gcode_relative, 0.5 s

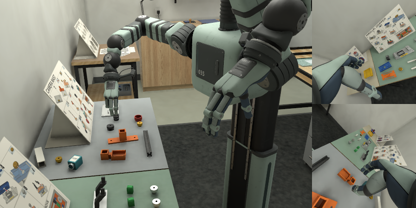R 371 -272 180, 1 1 -100, 50 87 1, 43, tips 13 11 104, 20 67 105, 5 67 105, -8 34 56. L 397 396 442, 0 0 -100, -100 0 0, 81, tips 13 10 103, 18 -89 104, 3 -89 105, -11 -90 102. Base. Camera 750 774 710, -43 -80 -42, -87 49 -3

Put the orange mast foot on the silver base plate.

T1 G91 G1 X-35.7 Y-51.1 Z-84.1 A0.3 B0.1 C11.4 S42.8
T2 G91 G1 X-0.2 Y-0.7 Z0.3
